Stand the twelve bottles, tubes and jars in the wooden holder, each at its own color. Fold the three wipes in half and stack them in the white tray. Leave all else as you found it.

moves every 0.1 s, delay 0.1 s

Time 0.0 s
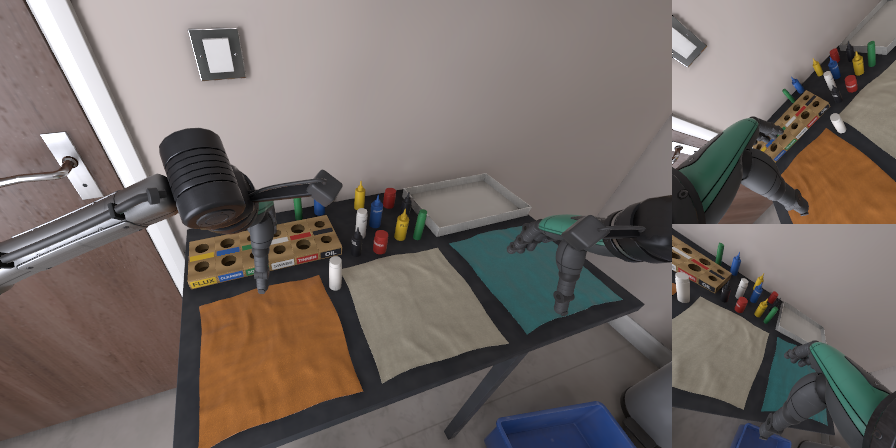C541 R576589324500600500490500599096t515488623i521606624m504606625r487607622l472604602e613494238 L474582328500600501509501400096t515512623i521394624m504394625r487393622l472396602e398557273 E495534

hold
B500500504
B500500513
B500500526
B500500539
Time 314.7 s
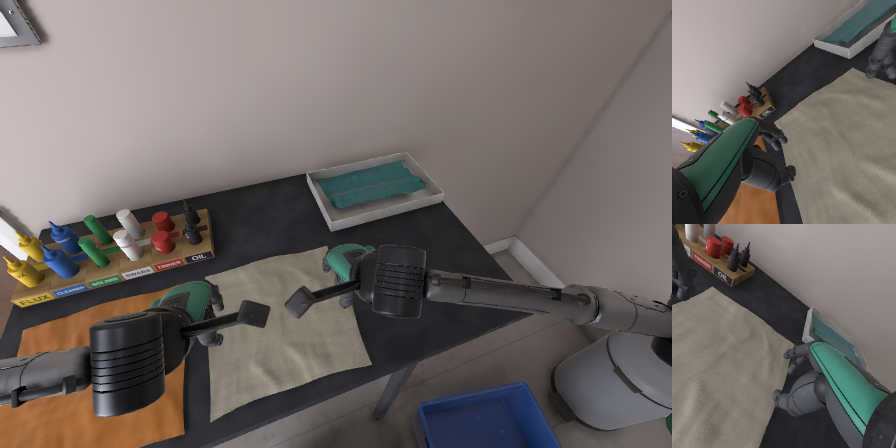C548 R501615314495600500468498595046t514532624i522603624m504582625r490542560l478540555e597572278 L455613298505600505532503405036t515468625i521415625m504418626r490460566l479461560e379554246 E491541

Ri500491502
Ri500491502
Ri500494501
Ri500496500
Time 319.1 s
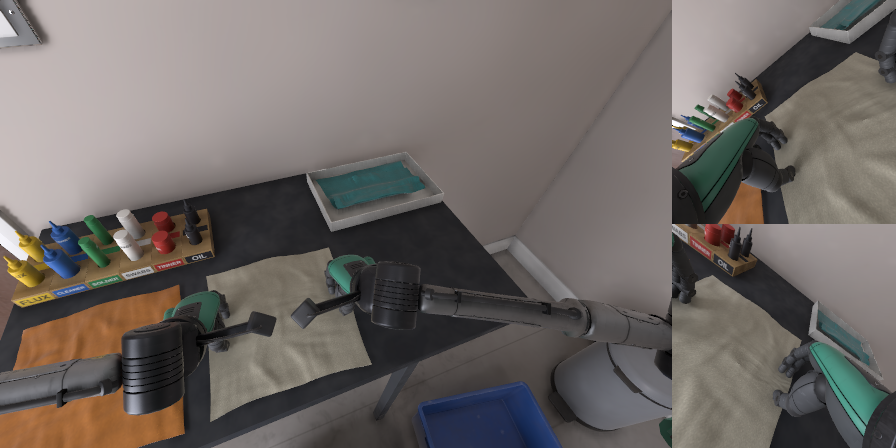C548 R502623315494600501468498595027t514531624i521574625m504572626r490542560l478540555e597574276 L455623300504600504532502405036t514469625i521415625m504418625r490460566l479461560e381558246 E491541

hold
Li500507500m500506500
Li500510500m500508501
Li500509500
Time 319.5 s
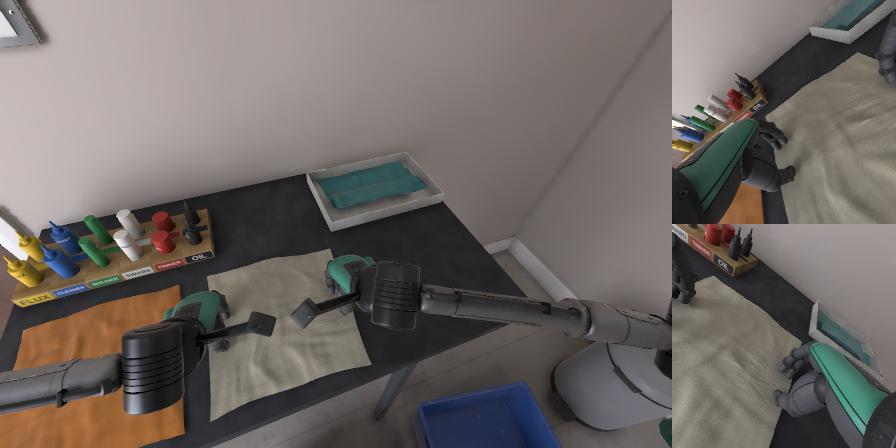C548 R502623315494600500468498595026t514532624i521574625m504571626r490542560l478540555e597574276 L454623301504600504532503405031t514469625i521423625m504421626r490460566l479461560e381558246 E491541

Lm500509500
Lm500509499
Lm500510499
Lm500509499
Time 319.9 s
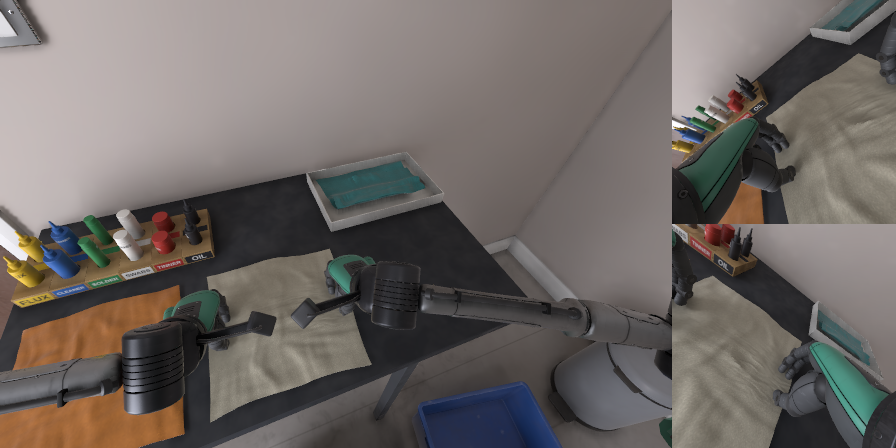C548 R502623315494600500468498595026t514531624i521574625m504571626r490542560l478540555e597574276 L454623301504600505532503405028t514469625i521426625m504426626r490460566l479461560e381558246 E491541

hold
hold
hold
R501503498501501500500 L500502498500500500500
R501503498502501501500 L500503498502500500500
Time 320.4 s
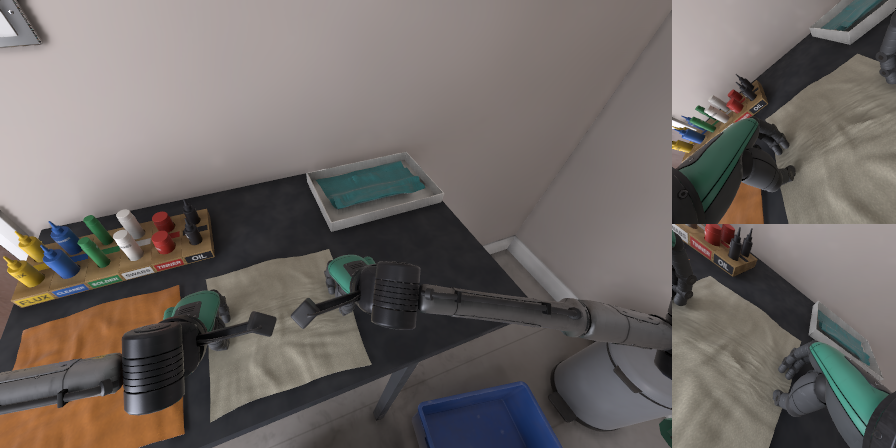C548 R502623315494600501469497595026t514531624i521574625m504571626r490542560l478540555e597574276 L454623301504600505532504405026t515468625i521426625m504429626r490460566l479461560e381558246 E491541

hold
R501503499500500500500
R500503500 L500502500t500503500
Lt500504500
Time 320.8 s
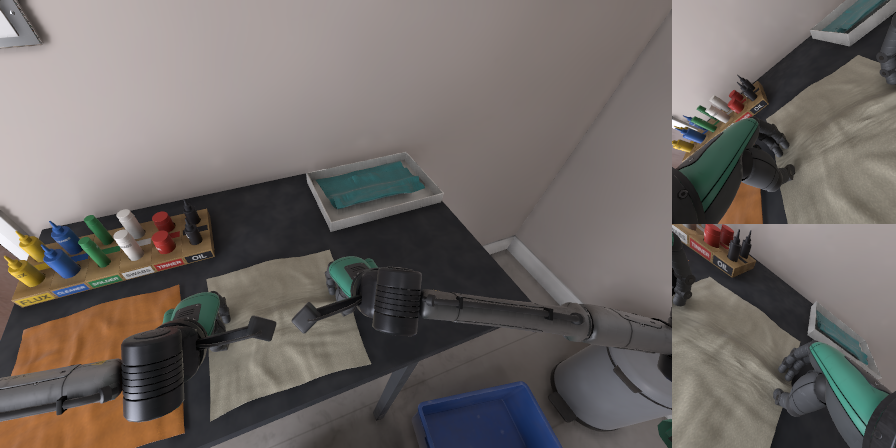C548 R502623315493600503469495595023t514533624i521574625m504568625r490542560l478540555e598574275 L455623300504600507532505405023t514467624i521426625m504432626r490460566l479461560e380558246 E491541

Lt500505501
L500502499t500502501
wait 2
Lt500504501
L499502500499500500500
Lt501505501
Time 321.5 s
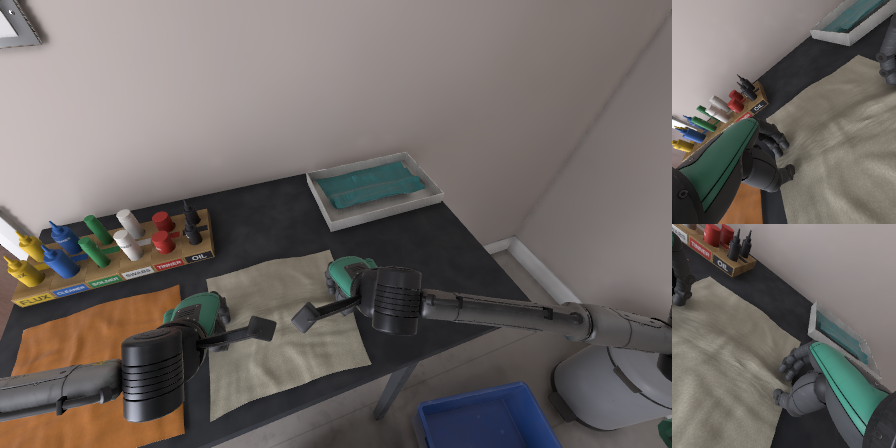C548 R502623315493600502469496595023t514533624i521574625m504567625r490542560l478540555e598574275 L455623300504600506532505405023t515467624i521426625m504433625r490460566l479461560e380558246 E491541

L500503500499500500500
Lt500502501
Lt500503501
R500502500
Lt501504501
Lt501505501
Lt501505500
hold
Ri500493500m500494500 Lt502505500
Rm500494501 Lt501502501
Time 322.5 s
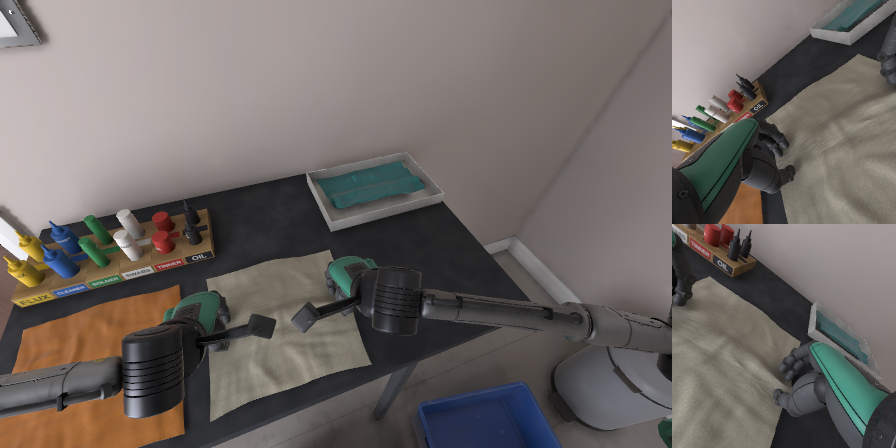C548 R502623315493600502469496595023t514533624i521573625m504567625r490542560l478540555e598574275 L454624301504600506532504405024t515468623i521426625m504433625r490460566l479461560e381558246 E491541

Ri500493500m500494500 Lt500501501
Rm500492499 Lt500500501
Lt500501501
Lt500501502
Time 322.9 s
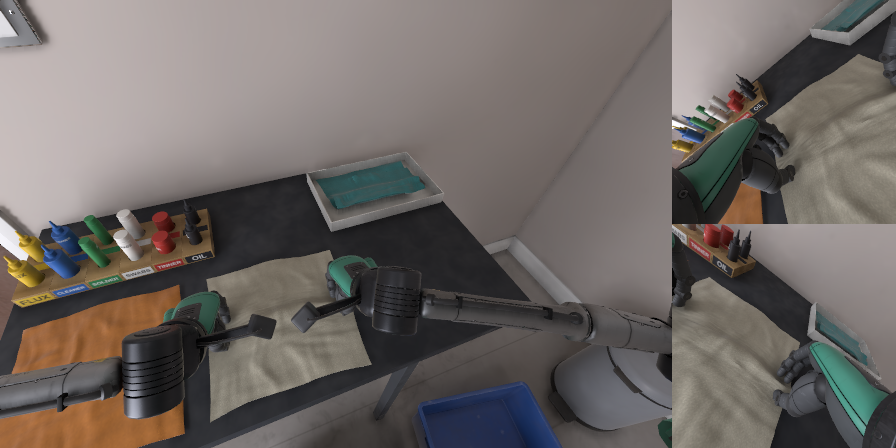C548 R502623315493600503469495595017t514532624i521565625m504561626r490542560l478540555e598574275 L455624300504600506531504405023t515468624i521426625m504433625r490460566l479461560e381558246 E491541

hold
Lt501502501
Lt501504500
Lt501506500
Lt501508500
Lt501508499
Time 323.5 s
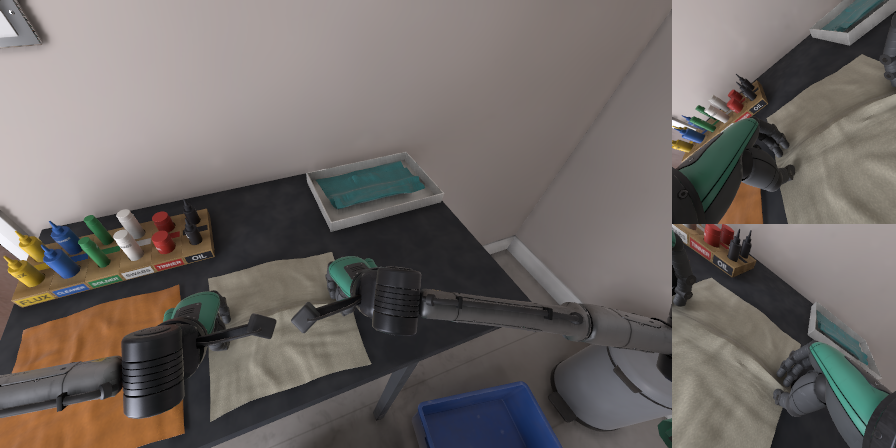C548 R502623315493600502469496595014t514533624i521565625m504557625r490542560l478540555e598574275 L455624301504600506532504405023t514468624i521426625m504433625r490460566l479461560e381558246 E491541

Lt502506499
Lt501502501i500507500m500507501
Lt500498501m500506501
Lt499496501i500507500m500506501
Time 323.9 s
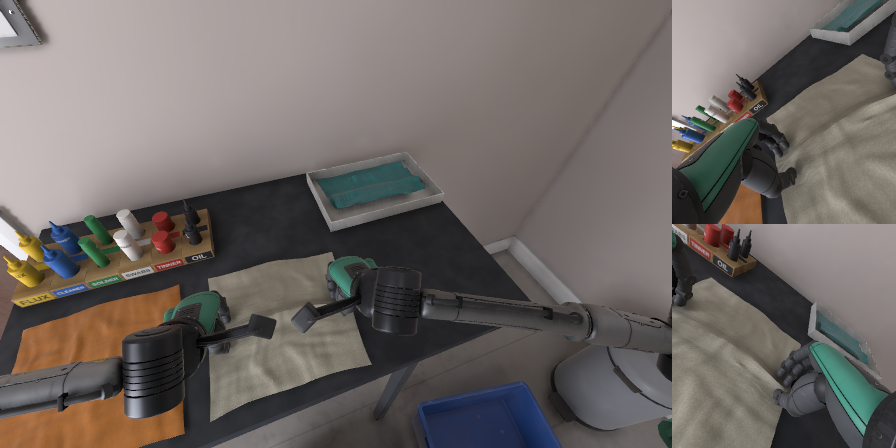C548 R502623315493600502469496595014t514533624i521565625m504557625r490542560l478540555e598574275 L454623301504600506532505405024t516472624i521431626m504435626r490460566l479461560e381558246 E491541

Li500504500m500508499
hold
hold
hold
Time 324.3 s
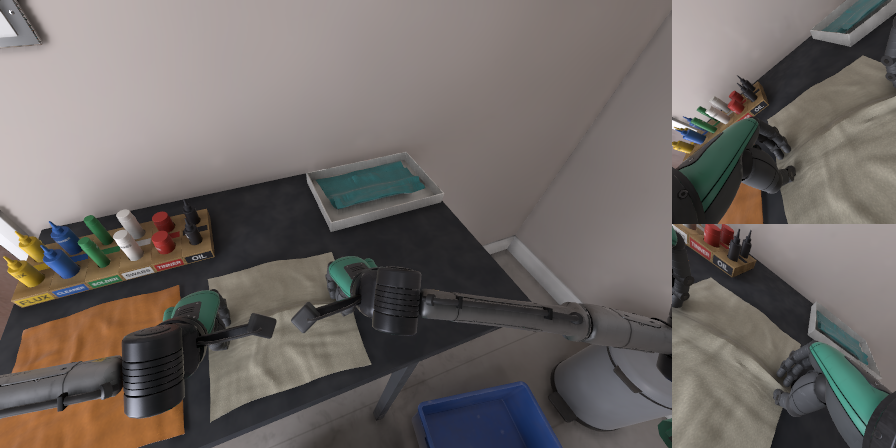C548 R502623315493600502469496595014t514533624i521565625m504557625r490542560l478540555e598574275 L454623301504600507531505405017t515469624i521435625m504438626r490460566l479461560e381558246 E491541

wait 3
Rt503517496i500492499m501489494
Rt504519495i500488496
Rt504520495i500488496m501490494
Rt502514495i499489495m500492494
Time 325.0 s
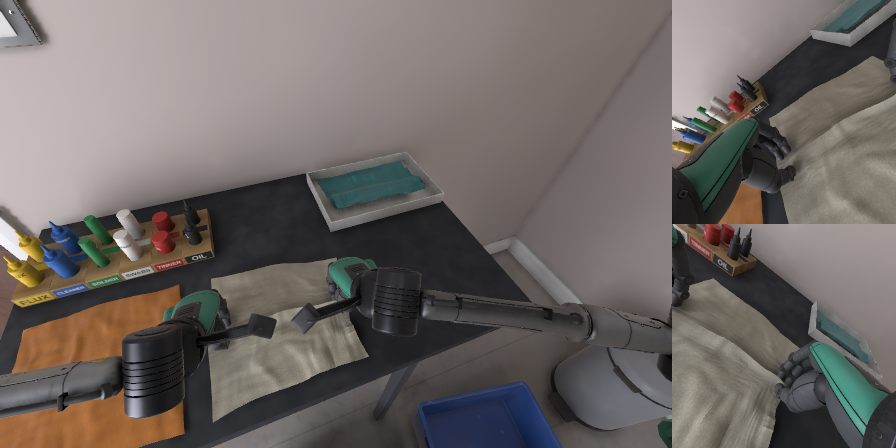C548 R502624315493600502469496595000t516542623i522556623m505551622r490542560l478540555e598575275 L454623301504600507531505405017t515469624i521435625m504438626r490460566l479461560e381558246 E491541

Ri499489495
hold
Ri499489495m501493495
Rm502493495
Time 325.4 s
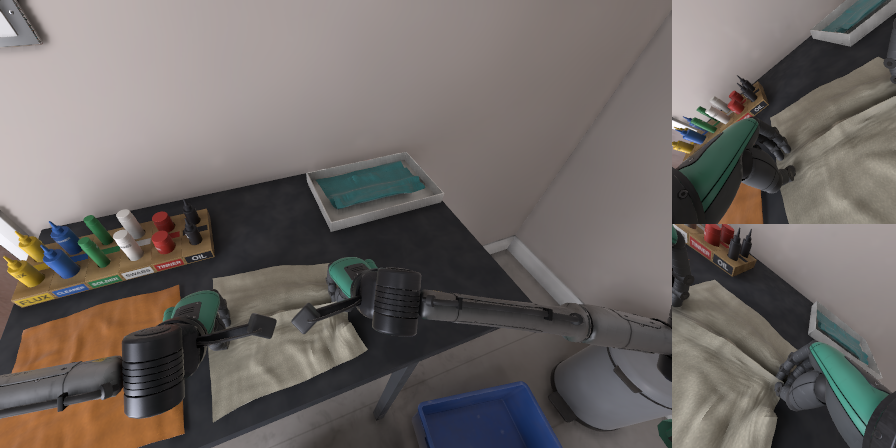C548 R502624315493600502469496595000t517543623i522556623m503548619r490542560l478540555e598575275 L454623301504600507531505405017t515469624i521435625m504438626r490460566l479461560e381558246 E491541

Rm502494495
hold
hold
Rm499493494
L500503497499500500500
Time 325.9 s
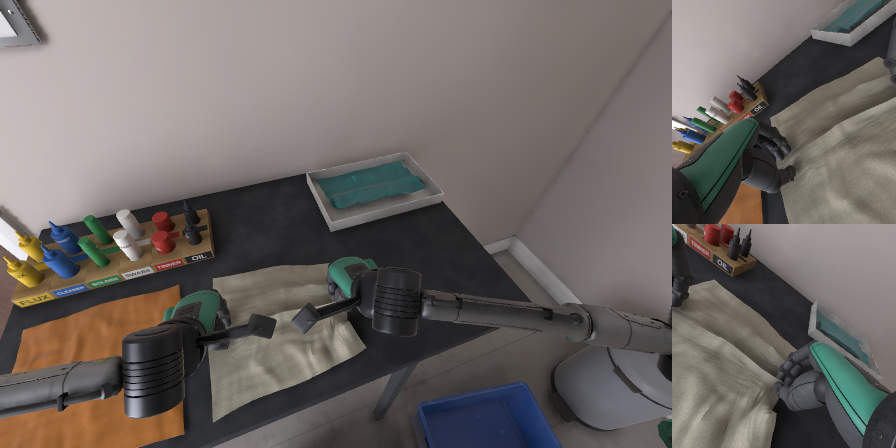C548 R502624315493600502469496595000t518542623i522556623m507549619r490542560l478540555e598575275 L454623301504600507531505405017t515469624i521435625m504439626r490460566l479461560e381558246 E491541

L500503497500500500500
Rt499513495i498489495
Rm498493494 L500504497
hold
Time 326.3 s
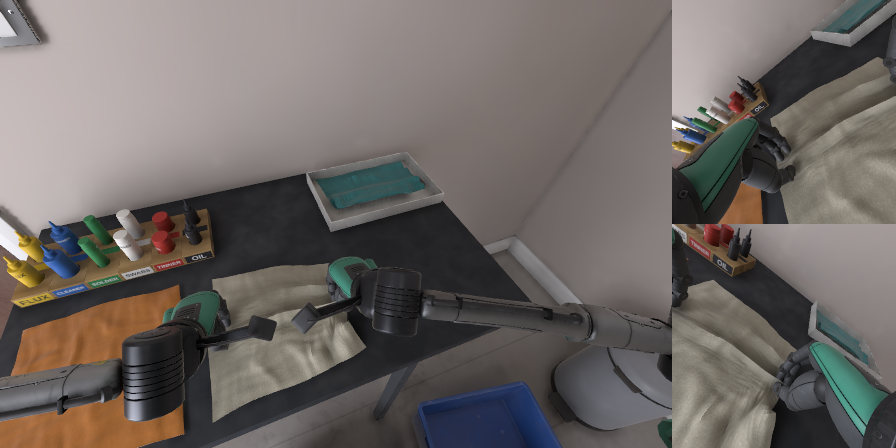C548 R502623315493600502469496595000t518542623i521556623m506549618r490542560l478540555e598575275 L454623301503600507531506405015t515468624i521435625m504441626r490460566l479461560e381558246 E491541

L500503498
Rm500494495
hold
hold
Lt500493500m500507498
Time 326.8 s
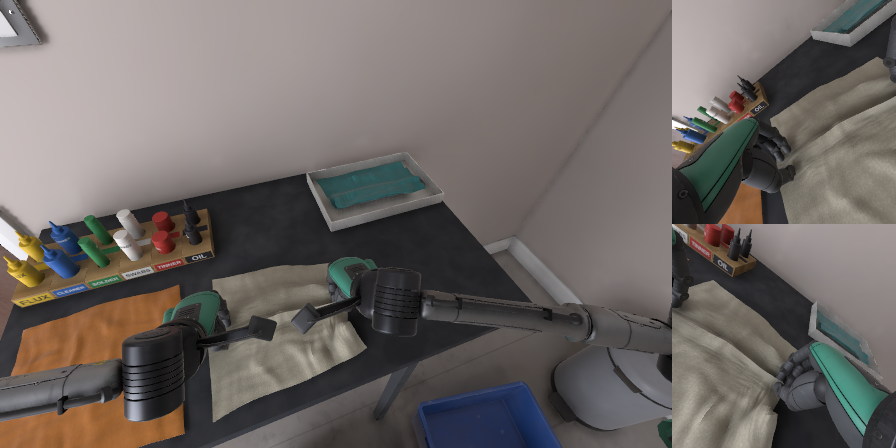C548 R502624315493600502469496595000t518542623i521556623m505546615r490542560l478540555e598575275 L454623301503600507531506405015t515468624i521435625m504441626r490460566l479461560e381558246 E491541

hold
Lt501492500
L499503500t501488499
Lt501487498
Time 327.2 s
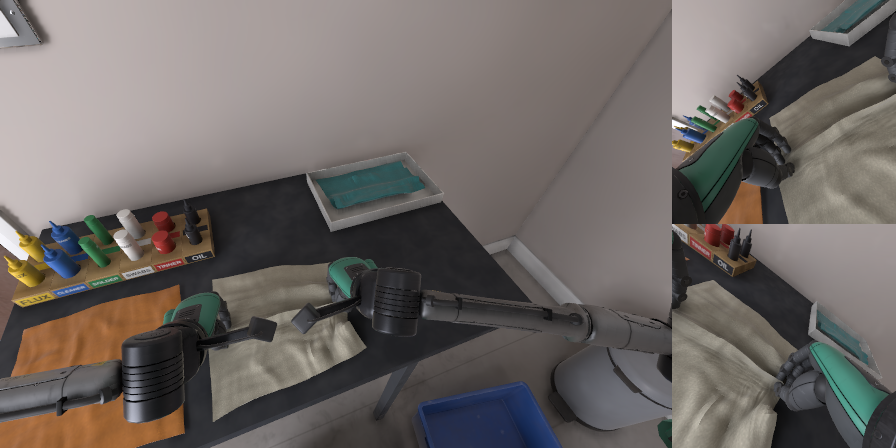C548 R502624315493600502469496595000t518542623i521556623m505546615r490542560l478540555e598575276 L455623300504600506531505405006t515462625i521435625m504447624r490460566l479461560e380558246 E491541

Lt502484496
Lt501489497
Lt500498498
Lt500505500
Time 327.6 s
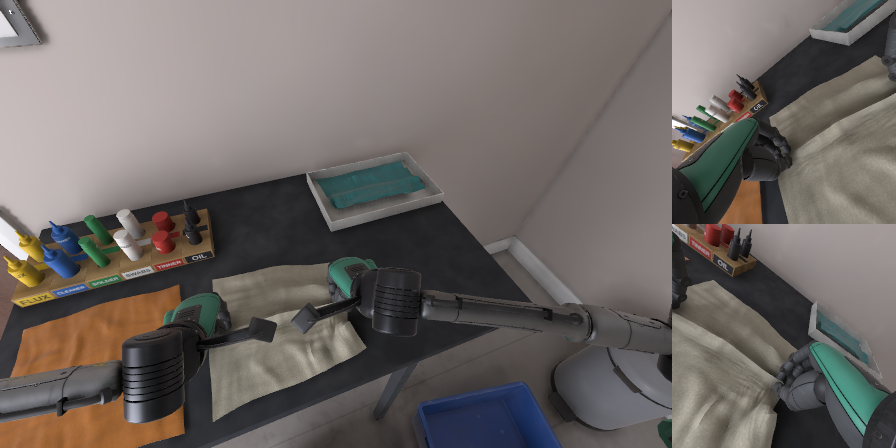C548 R502624315493600502469496595000t518542623i521556623m505546615r490542560l478540555e598575275 L455624300504600507531505405000t516454623i521435626m504447624r490460566l479461560e381558246 E491541

Lt500506501
hold
Lt500505501
L500499500
L500497500
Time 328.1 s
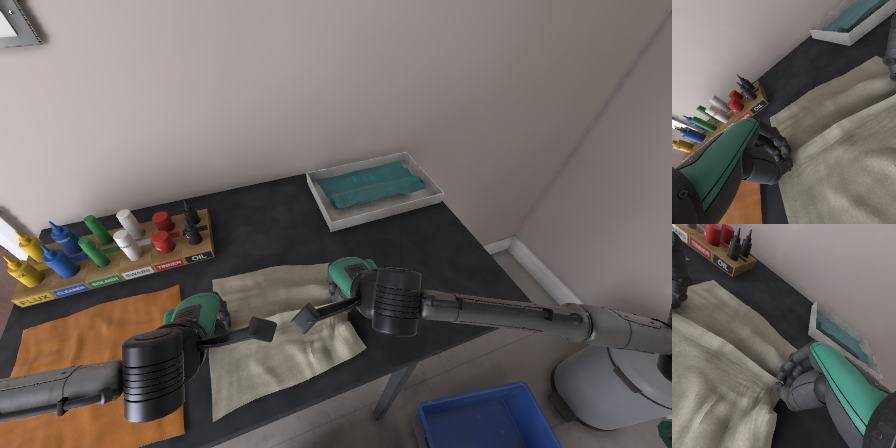C548 R502624315493600502469496595000t518542623i521556623m505546615r490542560l478540555e598575275 L455624300504600507531505405001t516458623i521435625m504448624r490460566l479461560e381558246 E491541

L500495500
L500493500
L500492500499500500500
hold
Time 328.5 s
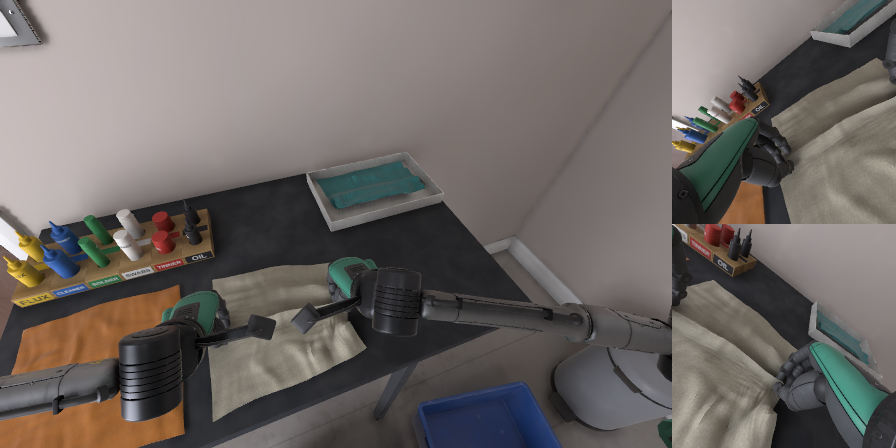C548 R502624315493600502469496595000t518542623i521556623m505546615r490542560l478540555e598575275 L455621300504600506531505405004t516461624i521435625m504448624r490460566l479461560e380557246 E491541

hold
hold
R500500500
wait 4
Lt499509501i499493500m500493501
Lt499509500i499492500m501494499
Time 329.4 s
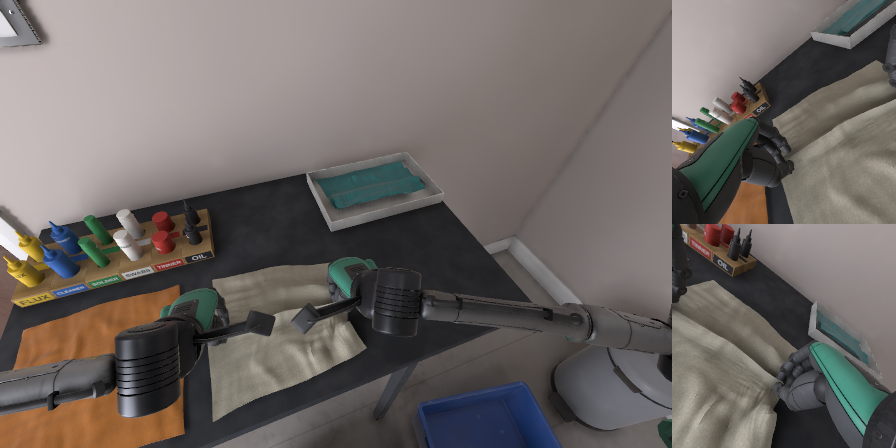C548 R502623314493600502469496595000t518542623i521556623m505546615r490542560l478540555e598575275 L455621300504600506532504405012t515465625i521431626m504444624r490460566l479461560e380557246 E491541

Li499492500m501494499
Lt500503500i500491500m500493500
Li501490500m500492501
Li501491500m500491502
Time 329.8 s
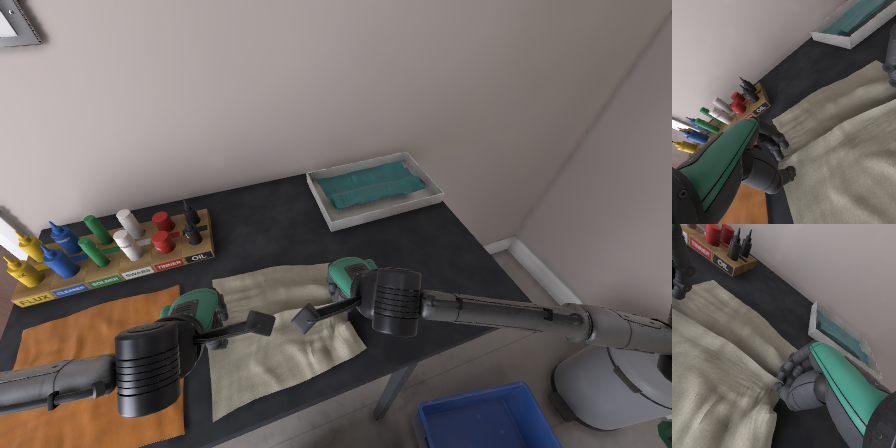C548 R502623314493600502469496595000t518542623i521556623m505546615r490542560l478540555e598575275 L455621300504600506531504405025t515470624i521421626m504437624r490460566l479461560e380557246 E491541

Lm500491501
Lm500491501
Lm500491501
Lm499491501
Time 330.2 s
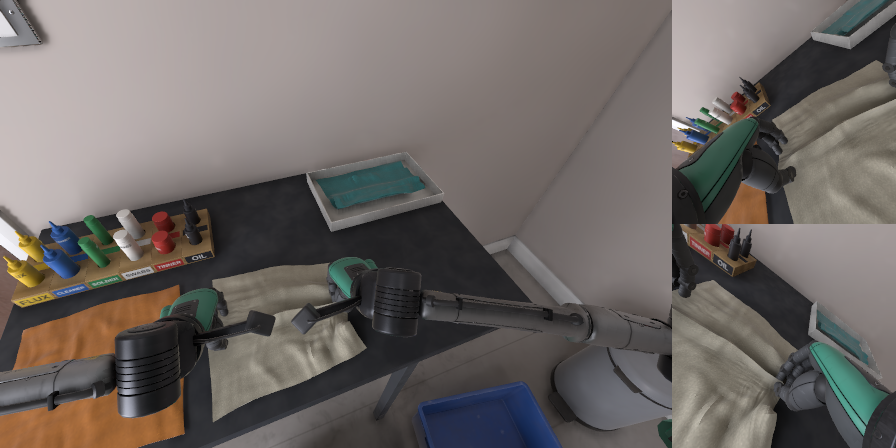C548 R502623314493600502469496595000t518542623i521556623m505546615r490542560l478540555e598575275 L455621300504600506531504405034t515470625i521416626m505425625r490460566l479461560e380557246 E491541

Lm499493500
hold
hold
L501501500
L502503500499500499500
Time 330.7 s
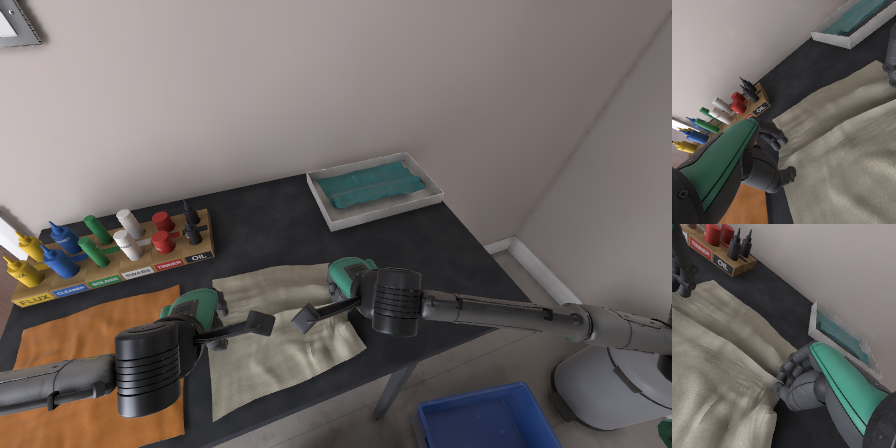C548 R502623314493600502469496595000t518542623i521556623m505546615r490542560l478540555e598575275 L455621300504600506532504405037t515470625i521416626m504419625r490460566l479461560e380557246 E491541

L502504500
L502504500499500499500
hold
hold
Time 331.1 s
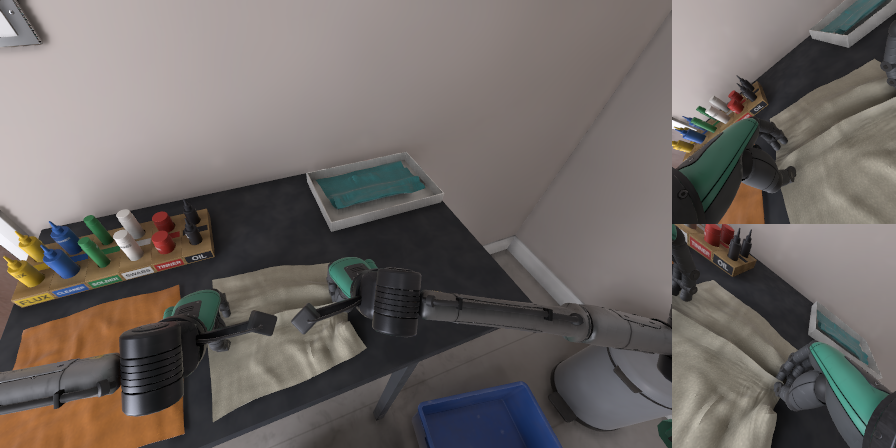C548 R502623314493600502469496595000t518542623i521556623m505546615r490542560l478540555e598575275 L455622300505600504532503405037t515470625i521416626m504419625r490460566l479461560e381558246 E491541

hold
L500501500
L500502500
L500502500
L500502500
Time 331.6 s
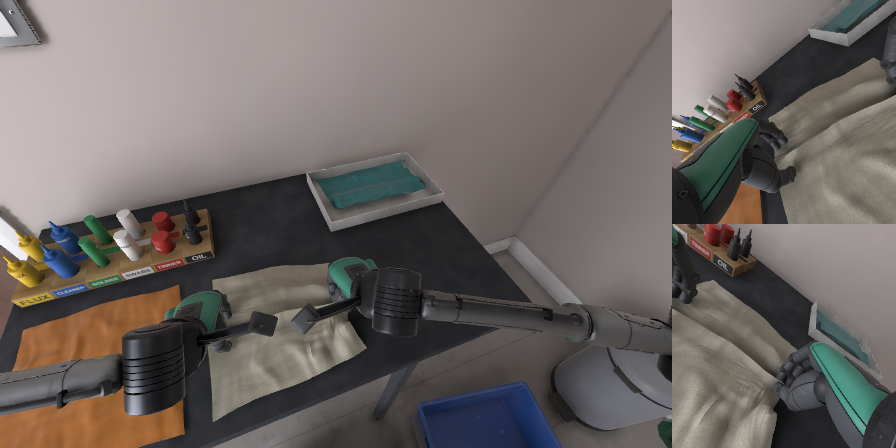C548 R502623314493600502469496595000t518542623i521556623m505546615r490542560l478540555e598575275 L455623300505600504532502405037t515470625i521416626m504419625r490460566l479461560e381558246 E491541

L500502500
L501503500
hold
L500503500499500500500
L500502500
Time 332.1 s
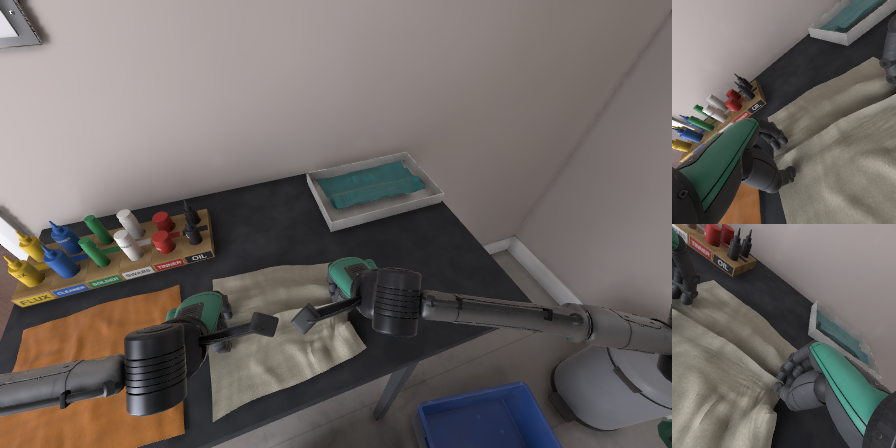C548 R502624315493600502469496595000t518542623i521556623m505546615r490542560l478540555e598575275 L456624300505600504532502405037t514470624i521416626m503418625r490460566l479461560e381558247 E491541

hold
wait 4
Li500510500m500507501
hold
Lm500508501
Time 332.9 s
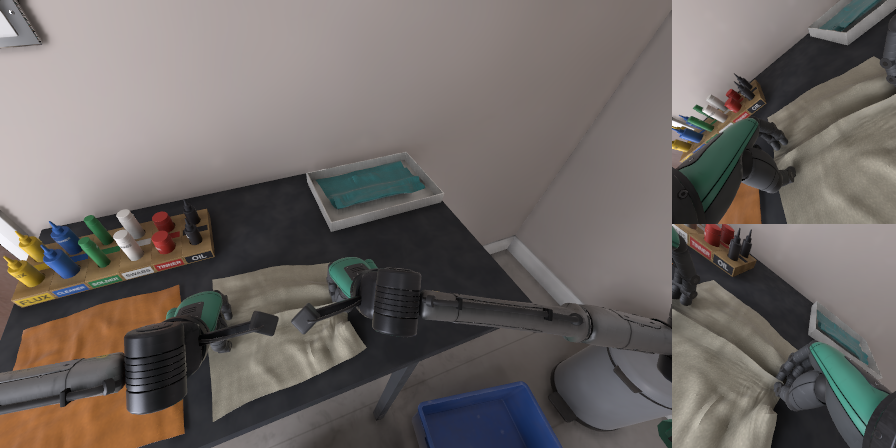C548 R502624314493600502469496595000t518542623i521556623m505546615r490542560l478540555e598575275 L455623301505600504532503405032t515470625i521425626m503420626r490460566l479461560e381558246 E491541

Lm501509500
Lm501509500
Lm501510499
Lm500510499
hold
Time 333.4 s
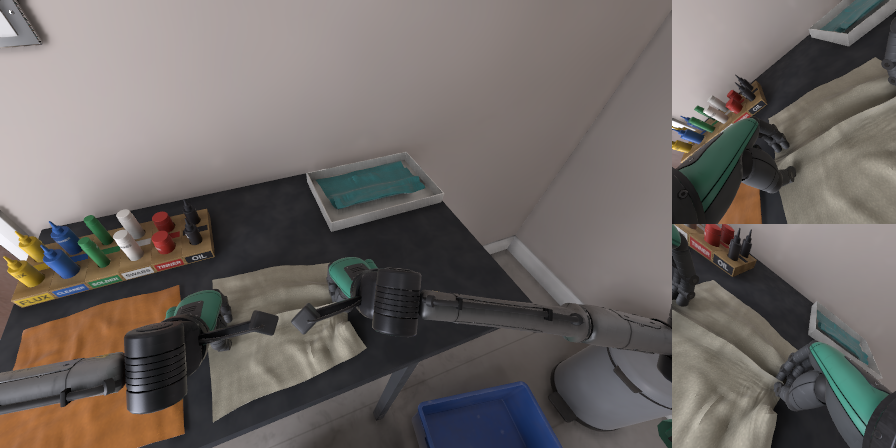C548 R502624314493600502469496595000t518542623i521556623m505546615r490542560l478540555e598575275 L455623301505600505532503405029t515470625i521426626m504425626r490460566l479461560e381558246 E491541

hold
hold
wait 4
L501503497500500500500
L501502497501500500500
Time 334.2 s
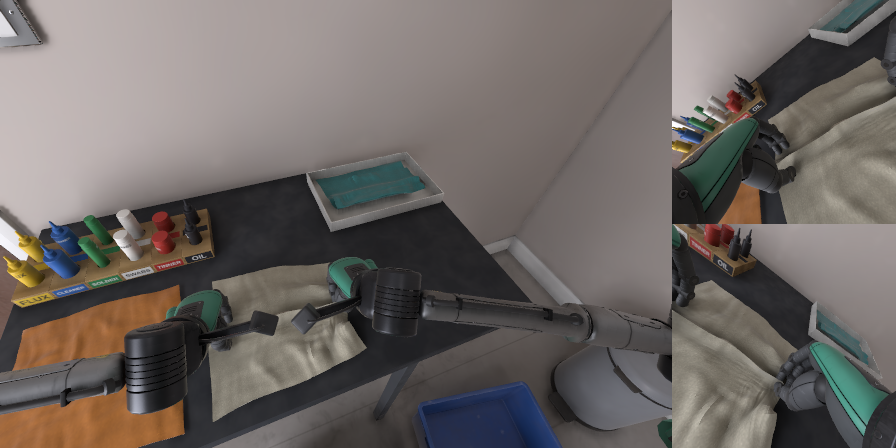C548 R502624314493600502469496595000t518542623i521556623m505546615r490542560l478540555e598575275 L455623301504600505532504405028t515470625i521426626m504427626r490460566l479461560e381559246 E491541

hold
L500502498500500500500
L500503499
hold
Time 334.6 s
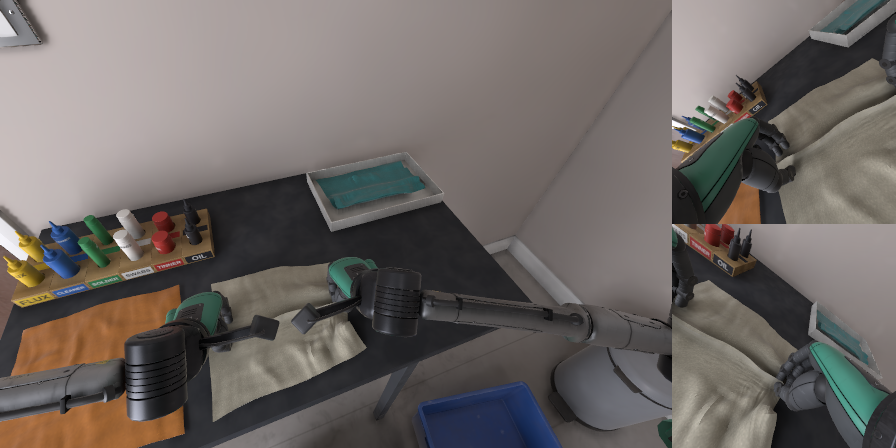C548 R502624315493600502469496595000t518542623i521556623m505546615r490542560l478540555e598575275 L456623300504600506532505405025t515468624i521426626m504431626r490460566l479461560e381559246 E491541

hold
Li500508500m500508500
Li500507500m500507500
Li500507500m500507500
Li500505500m500508499
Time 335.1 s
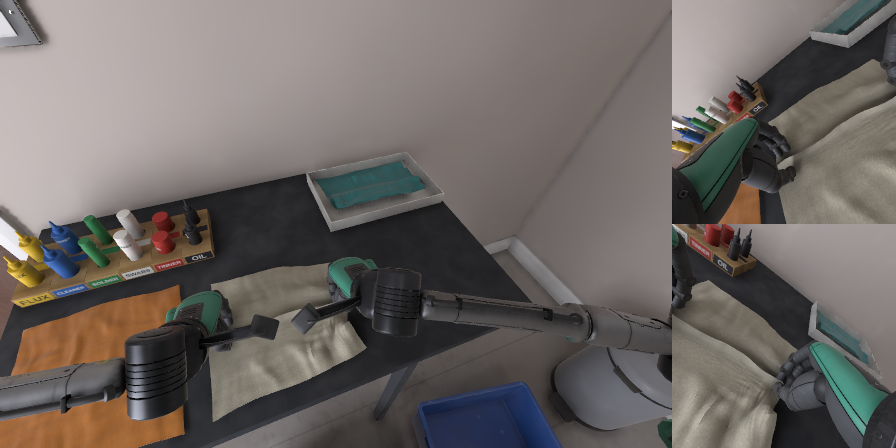C548 R502624314493600502469496595000t518542623i521556623m505546615r490542560l478540555e598575275 L455623301504600507532505405021t515470624i521433626m504433627r490460566l479461560e381559246 E491541

Lm500508499
Lm500509499
hold
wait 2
L501503496499500500500
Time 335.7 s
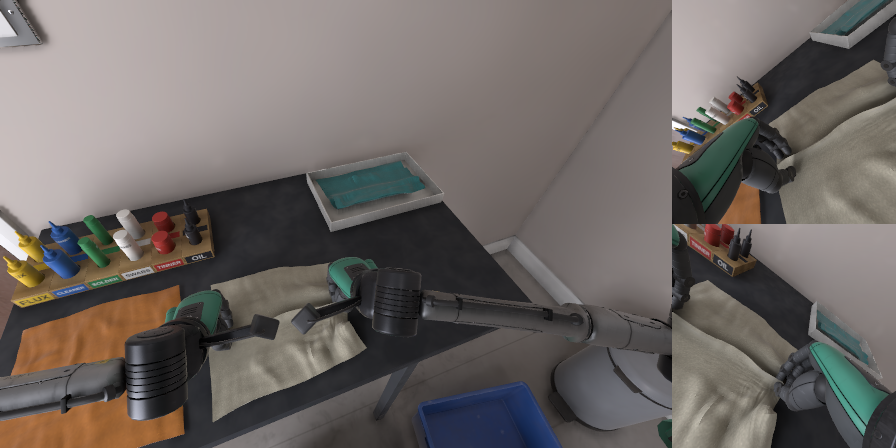C548 R502624314493600502469496595000t518542623i521556623m505546615r490542560l478540555e598575275 L455623301504600507531506405018t515470625i521437626m503435627r490460566l479461560e381559246 E491541

L501503496501500500500
hold
L500502498501500500500
hold
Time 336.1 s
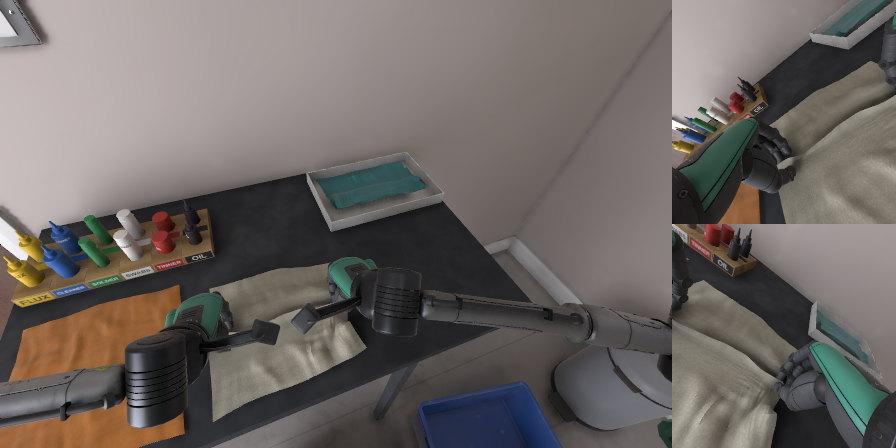C548 R502623315493600502469496595000t518542623i521556623m505546615r490542560l478540555e598575275 L456623300504600509531508405015t515469624i521437626m504441626r490460566l479461560e381559246 E491541

hold
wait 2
Lt502483497i500512496m501510495
Lt503480495
Lt503480494i500512495m501508495
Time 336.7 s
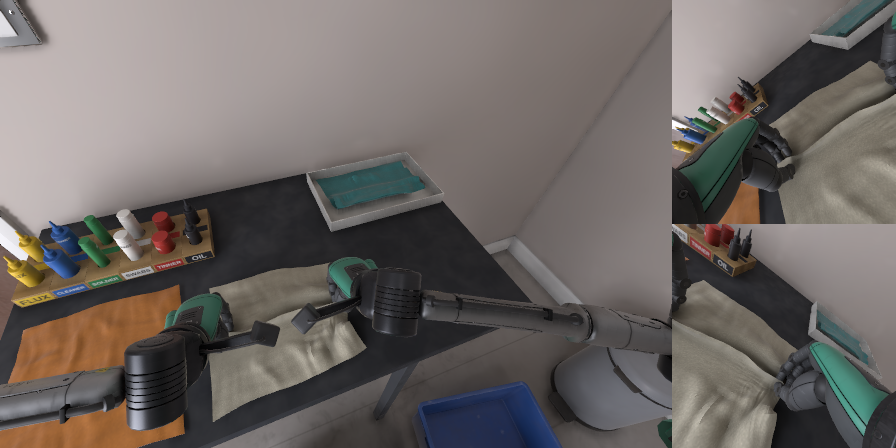C548 R502623315493600502469496595000t518542623i521556623m505546615r490542560l478540555e598575275 L456624300504600509531508405000t516460623i521444623m504448623r490460566l479461560e381559246 E491541

Lt503486495i499511495
hold
hold
Li499511495
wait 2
R500496502 L501496502499500500500
R501491504 L501490504
R502483507 L501483507499500500500
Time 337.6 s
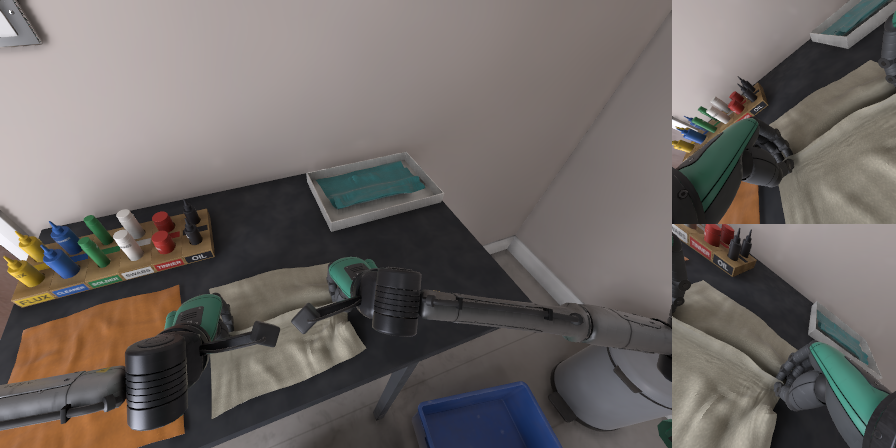C548 R502622315493600502469496595000t518542623i521556623m505546615r490542560l478540555e598574276 L456623301504600508531507405000t517459623i522445623m505447623r490460566l479461560e381559246 E491541

R502477509499500501500 L502477509498500499500
R503473512 L504474511
R504473512 L504473512499500499500
R506474513500499500500 L505473513
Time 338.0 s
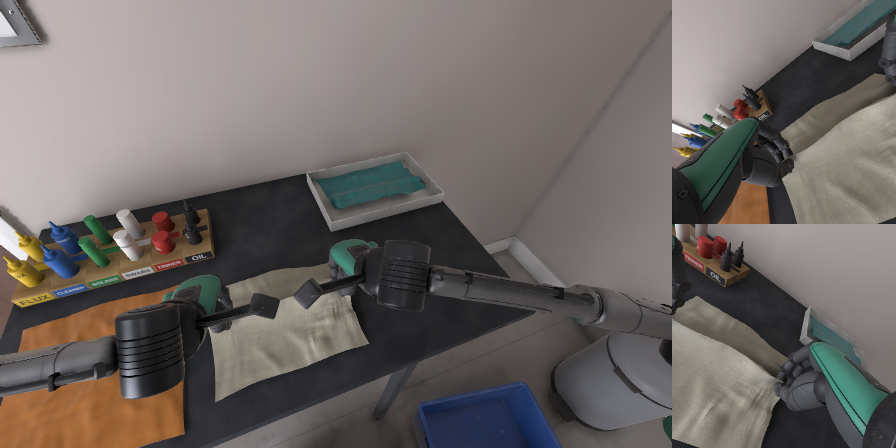C548 R503612320492600502469496595000t518542623i521556623m505546615r490542560l478540555e599570278 L457612305505600506532504405000t517459623i522445623m505447623r490460566l479461560e381556249 E491541

R507474513 L506474513e504490514
R508475513500500501500 L508475514
R509475514500500501500 L509475514
R509476514 L509476514
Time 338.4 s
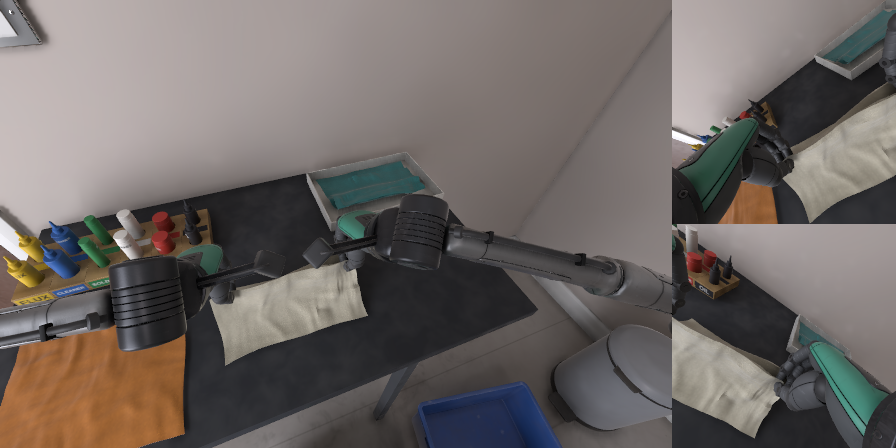C548 R506602324492600502468496595000t518542623i521556623m505546615r490542560l478540555e601565279 L460602310505600506532504405000t517459623i522445623m505447623r490460566l479461560e384553255 E491541

R509476515e506486504 L510476514
R511477515501500501500e508485501 L512477515501500500500
R513478516 L513479515502500500500
R516482516502500501500 L516481515502499500500
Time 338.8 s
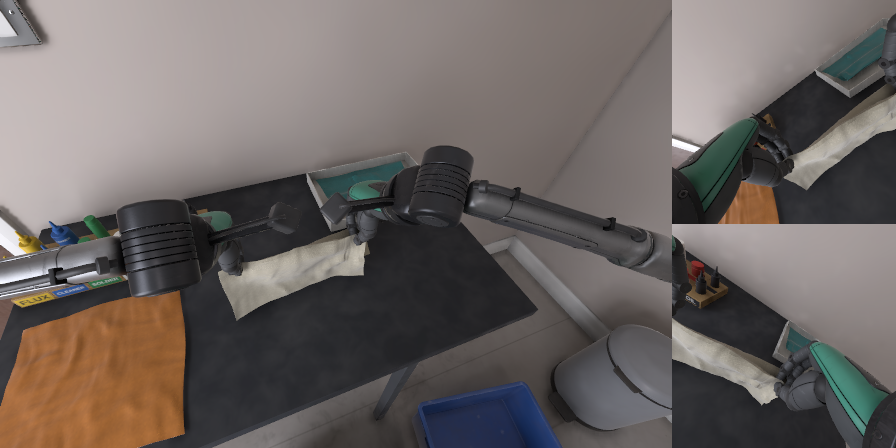C548 R510592331491600502468495595000t518542623i521556623m505546615r490542560l478540555e604560280 L464592316505600507532505405000t517459623i522445623m505447623r490460566l479461560e388551263 E491541

R518484516503499501500 L518484516502499500500
R520487517503499501500 L520486516503500501500
R521489517503499501500 L522489516504500501500
R522491518503500501500 L523491516504499501500e522496521
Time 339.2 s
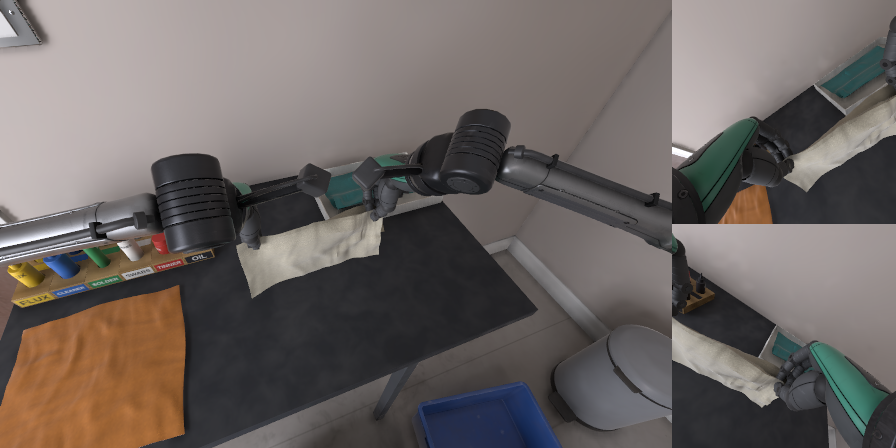C548 R518586338490599506467491594000t518542623i521556623m505546615r490542560l478540555e609555277 L472586323504599510532509406000t517459623i522445623m505447623r490460566l479461560e396550271 E491541

R522492517504500501500 L523492516504499501500
R522492517504500502500 L523492516504500502500
R522493517504500502500 L522493516504500502500
R522494518504500501500 L523494517504500501500
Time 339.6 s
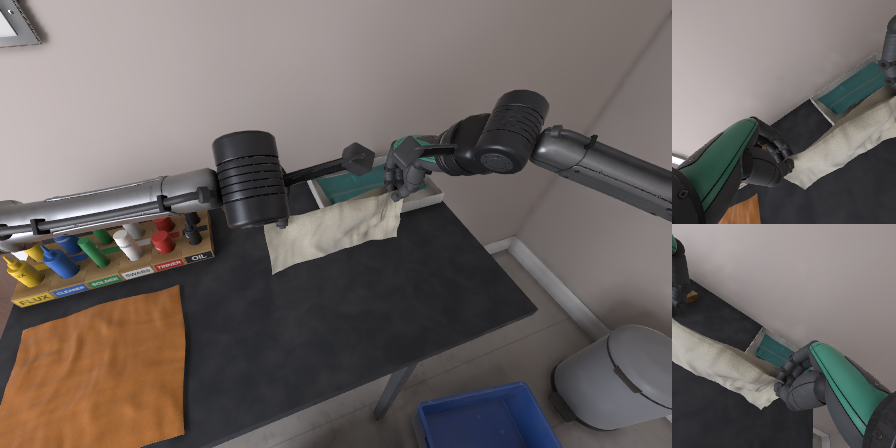C548 R527583345487599511467485593000t518542623i521556623m505546615r490542560l478540555e614551272 L482582330502599516533514407000t517459623i522445623m505447623r490460566l479461560e407548279 E491541

R522495518504499501500 L523495518505500501500
R522496519504499502500 L522497518505500501500
R523497519505500502500 L522498518505500501500e523495511
R522498518505501502500 L522499519505500501500
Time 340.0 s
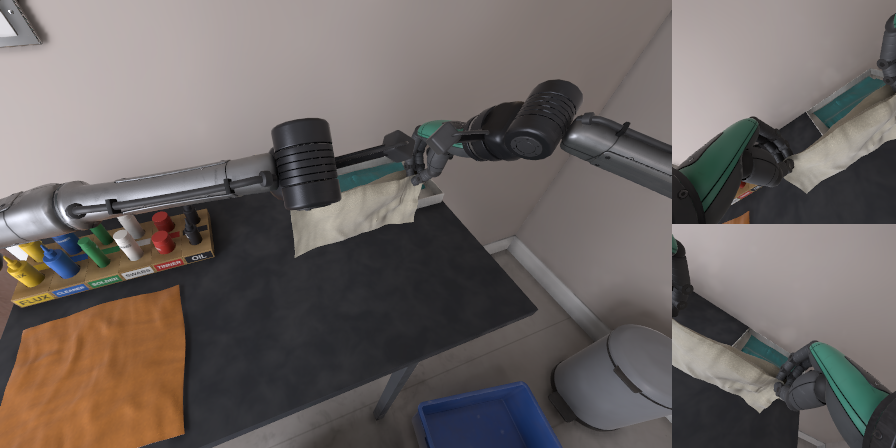C548 R536581354485598517467479592000t518542623i521556623m505546615r490542560l478540555e617548268 L491581337500598522533521408000t517459623i522445623m505447623r490460566l479461560e417548285 E491541

R522499518505500502500 L522499519505500502500
R522500519505500501500 L522499519505500502500
R522499519505500501500 L522499518505500501500
R522499519505500502500 L521499519505500501500
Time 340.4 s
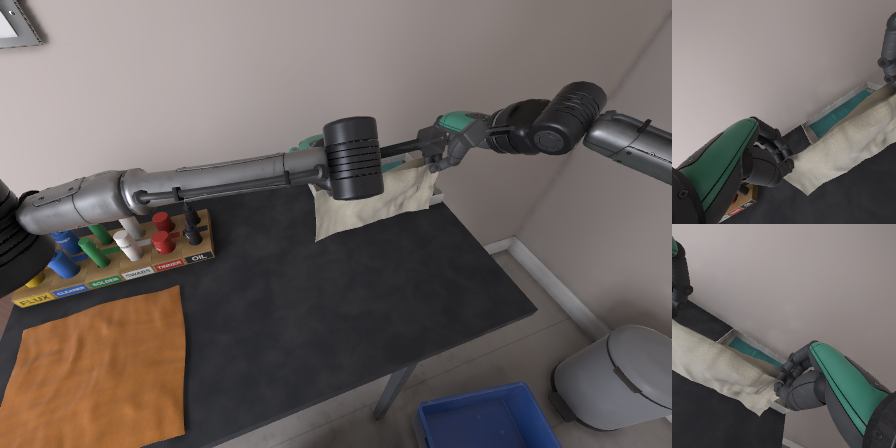C548 R545581362483596523467472590000t518542623i521556623m505545615r490542560l478540555e618546265 L501580346497596528532528410000t517459623i522445623m505447623r490460566l479461560e427547288 E491541

R522499519505500502500 L521499519505500502500
R522499518505500502500 L522499518505500502500e525495505
R520499517504501501500 L520499517505500501500e524495504
R516499513503501501500 L515499513
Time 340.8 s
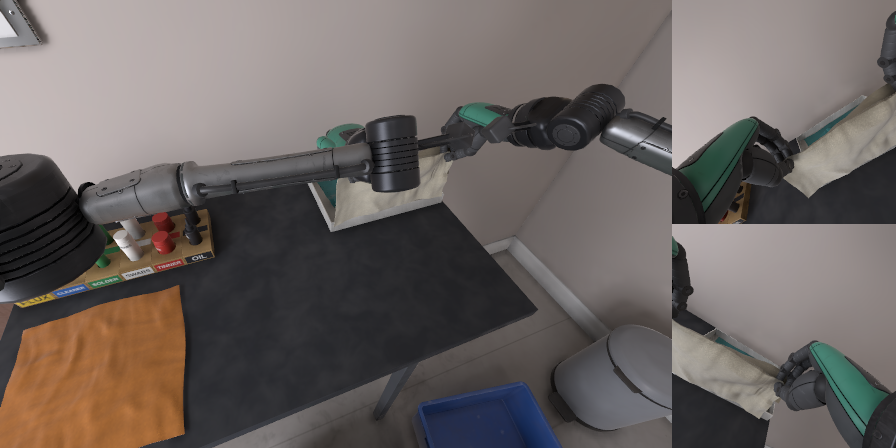C548 R554580370480593530468465588000t518542623i521556623m505545615r490542560l478540555e619546264 L510580354495594535532535412000t517459623i522445623m505447623r490460566l479461560e438545290 E491541

R510498509503500501500 L510499509502500500500
L504500504
R501499501
hold
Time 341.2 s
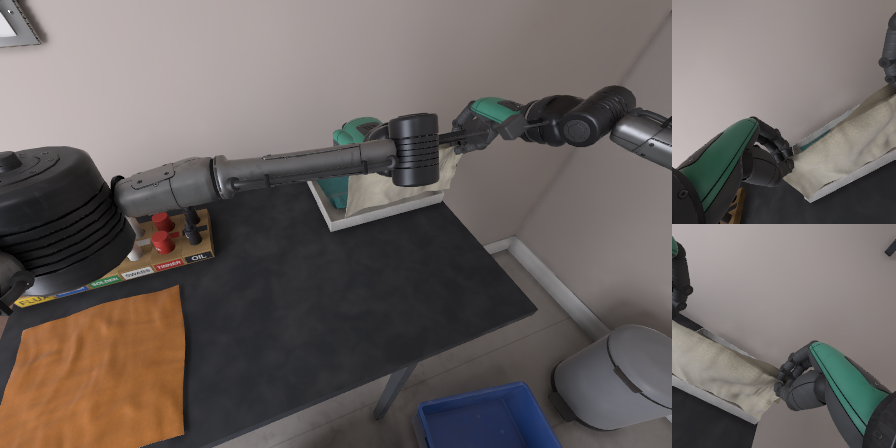C548 R558580373480592533469462587000t518542623i521556623m505545615r490542560l478540555e619546264 L513580357494593537532537413000t517459623i522445623m505447623r490460566l479461560e441545290 E491541

hold
hold
hold
hold
